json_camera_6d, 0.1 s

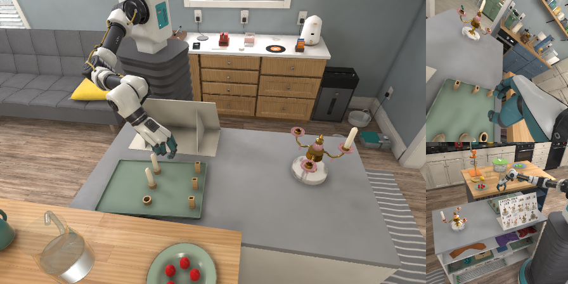R -168 34 836, 3 74 67, 90 27 -33, 34, tips 15 22 124, 24 72 125, 7 72 125, -10 40 66, -22 39 59. Base. Camera 798, -3 -74 -68
{"arm": {"position": [-0.168, 0.034, 0.836], "rotation": [0.425, -0.612, 0.667, 0.905, 0.266, -0.332], "gripper": 0.034, "thumb": [0.015, 0.022, 0.124], "index": [0.024, 0.072, 0.125], "middle": [0.007, 0.072, 0.125], "ring": [-0.010, 0.040, 0.066], "little": [-0.022, 0.039, 0.059]}, "base": [0.000, 0.000, 0.000]}

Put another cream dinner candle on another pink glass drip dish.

{"arm": {"position": [-0.211, 0.053, 0.860], "rotation": [0.269, -0.655, 0.706, 0.963, 0.157, -0.221], "gripper": 0.035, "thumb": [0.015, 0.022, 0.124], "index": [0.024, 0.072, 0.125], "middle": [0.007, 0.072, 0.125], "ring": [-0.010, 0.040, 0.066], "little": [-0.022, 0.039, 0.059]}, "base": [0.000, 0.000, 0.000]}
